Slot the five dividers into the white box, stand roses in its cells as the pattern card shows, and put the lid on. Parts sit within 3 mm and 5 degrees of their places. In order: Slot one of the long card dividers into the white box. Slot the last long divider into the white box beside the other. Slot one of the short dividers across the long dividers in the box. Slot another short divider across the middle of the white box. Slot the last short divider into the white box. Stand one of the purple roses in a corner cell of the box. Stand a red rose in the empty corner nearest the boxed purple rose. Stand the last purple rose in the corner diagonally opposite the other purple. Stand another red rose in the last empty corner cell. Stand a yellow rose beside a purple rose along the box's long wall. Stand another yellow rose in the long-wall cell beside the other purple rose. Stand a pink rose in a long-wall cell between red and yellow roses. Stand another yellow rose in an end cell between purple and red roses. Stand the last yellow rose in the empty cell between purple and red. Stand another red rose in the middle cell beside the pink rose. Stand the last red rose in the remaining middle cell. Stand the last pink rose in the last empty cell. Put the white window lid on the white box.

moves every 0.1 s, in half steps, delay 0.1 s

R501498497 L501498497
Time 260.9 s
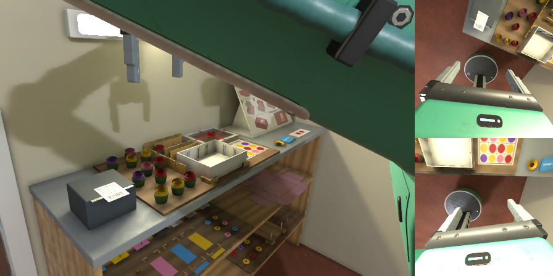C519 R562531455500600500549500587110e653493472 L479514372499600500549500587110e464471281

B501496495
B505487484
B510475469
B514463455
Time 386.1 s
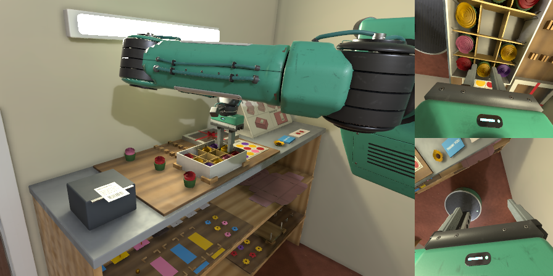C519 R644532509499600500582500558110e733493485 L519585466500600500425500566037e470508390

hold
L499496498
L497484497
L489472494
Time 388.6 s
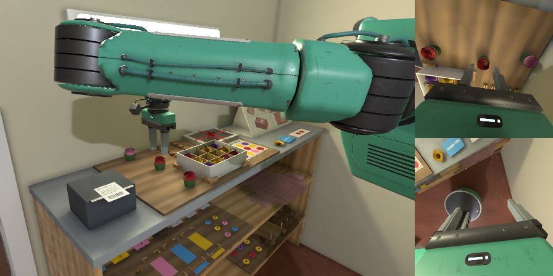C519 R644531509500600500582500558110e733494486 L465581442500600500425500566044e460506351

L502532499
L502528499
L501520497
L501510497
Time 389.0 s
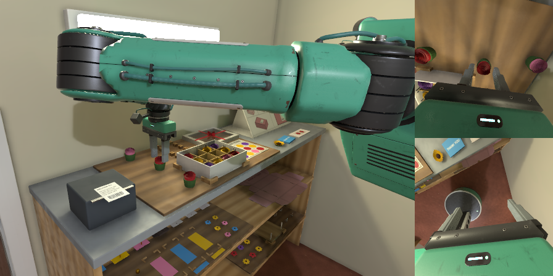C519 R644531509500600500582500558110e733494486 L465587442500600500425500566044e460509352

hold
hold
L499498498502500499489
hold
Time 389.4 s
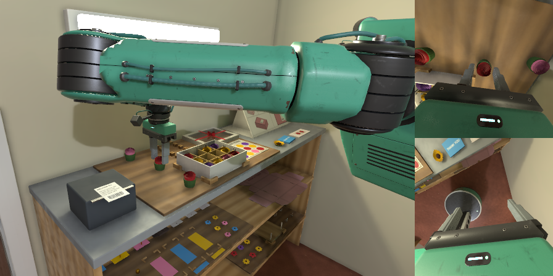C519 R644531509500600500582500558110e733494485 L465587442500600500425500566037e460509352

hold
L501498497500500500496
hold
hold
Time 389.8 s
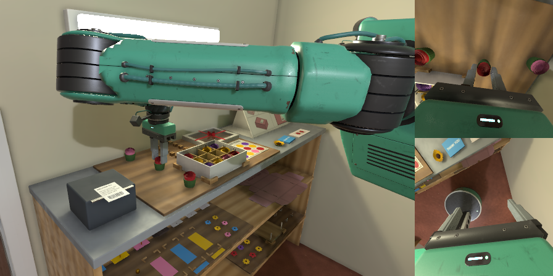C519 R644531509500600500582500558110e733494485 L465587442500600500425500566032e460509352

hold
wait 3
L502484499
L502466499
L509442501
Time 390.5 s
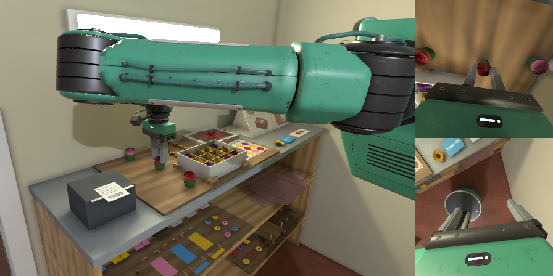C519 R644531509500600500582500558110e733494486 L465584442500600500425500566032e460508351

L524426505
L552440516e503472523
L577464525
L589484528
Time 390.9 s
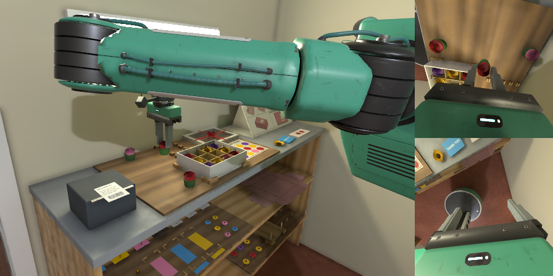C519 R644531509500600500582500558110e733493485 L476572446500600500425500566032e460502355

L594496529
L596498530
L596498528e514494566
L591500528e516494565
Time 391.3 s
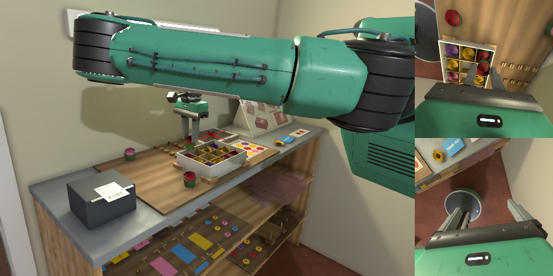C519 R644531509500600500582500558110e733493486 L495571452500600500425500566032e462501367

L584500526e517498562
L561498518e517496552
L539498510e511500532
L519498503
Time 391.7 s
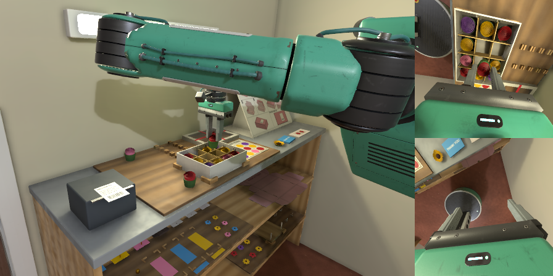C519 R644532509500600500582500558110e733493486 L510572457500600500425500566032e465500378

hold
hold
hold
hold
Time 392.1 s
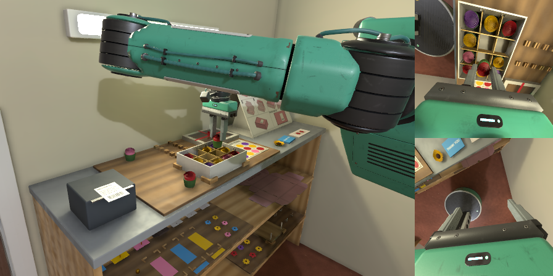C519 R644531509499600500582500558110e733493485 L512572458500600500425500566032e465501378

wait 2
L499514498
L499530498
L501544497
L501552497
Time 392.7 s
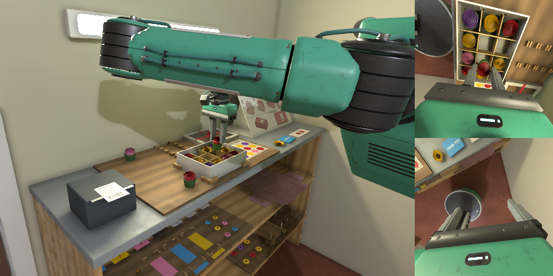C519 R644531509499600500582500558110e733493485 L512576458500600500425500566032e465504379

L499542498500500500500
L498526496
L499512498
hold
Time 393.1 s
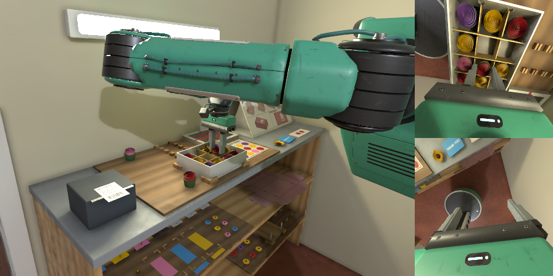C519 R644532509500600500582500558110e733493485 L512585458500600500425500566032e466508380

hold
hold
L500498496500500500505
hold
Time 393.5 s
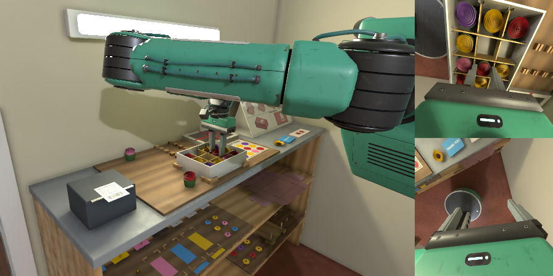C519 R644531509499600500582500558110e733493485 L512585458500600500425500566032e466507380

hold
hold
L499492498
L498480494
L488470477
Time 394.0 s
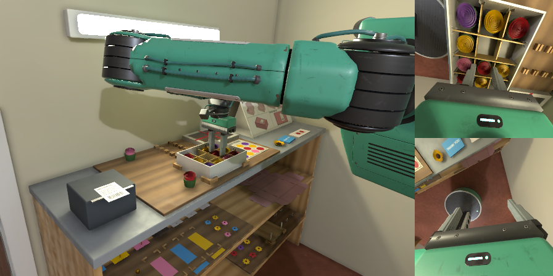C519 R644532509500600500582500558110e733493485 L512583457500600500425500566037e465507379

L475466450
L464474428500500500507e481480426
L457490416
L456498412
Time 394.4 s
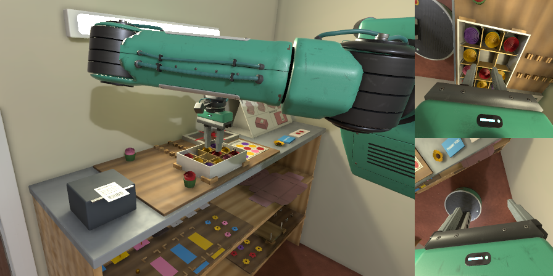C519 R644532509499600500582500558110e733494485 L506578446500600500425500566044e461503363

L453500411
L454502413
L457502416
L466502432
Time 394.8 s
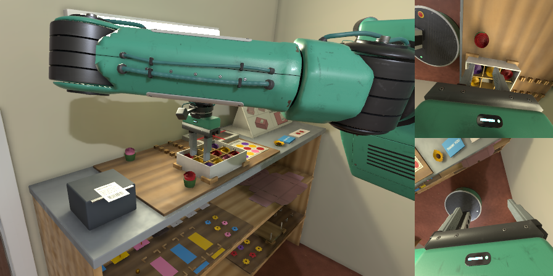C519 R644531509499600500582500558110e733494486 L496578427500600500425500566044e460505340

L477500453e504500446
L489500474e502494473
L496498491
hold
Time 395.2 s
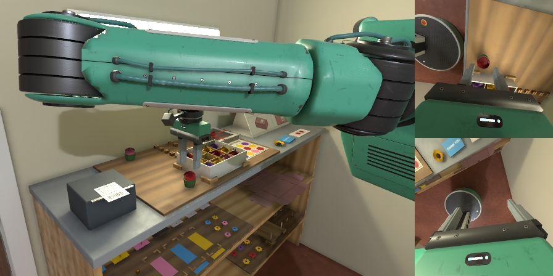C519 R644531509500600500582500558110e733493486 L491579418500600500425500566044e460505332

L501500497
hold
hold
hold
L502506499
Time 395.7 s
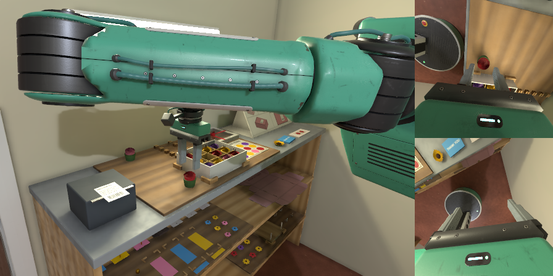C519 R644531509500600500582500558110e733493486 L491579418500600500425500566044e460505332

L502516499
L503528497
L501534497
L501528497
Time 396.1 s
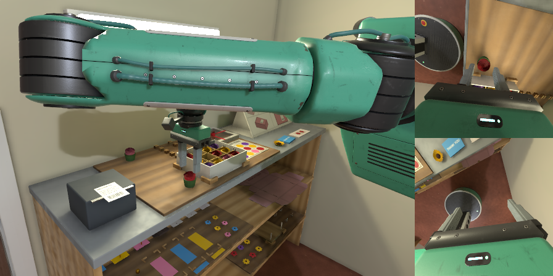C519 R644531509500600500582500558110e733493486 L491585417500600500425500566044e460507333

L502520499
hold
L501502497
L499498498500500500489
